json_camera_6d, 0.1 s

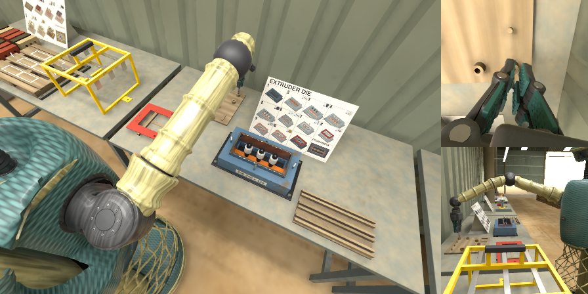R 104 -377 1200, -5 57 82, 72 -55 42, 9. Base. Camera 863, 5 -57 -82
{"arm": {"position": [0.104, -0.377, 1.200], "rotation": [-0.695, -0.608, 0.384, 0.718, -0.553, 0.424], "gripper": 0.009}, "base": [0.000, 0.000, 0.000]}

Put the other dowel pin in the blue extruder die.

{"arm": {"position": [0.103, -0.383, 1.175], "rotation": [-0.695, -0.607, 0.385, 0.718, -0.553, 0.423], "gripper": 0.000}, "base": [0.000, 0.000, 0.000]}
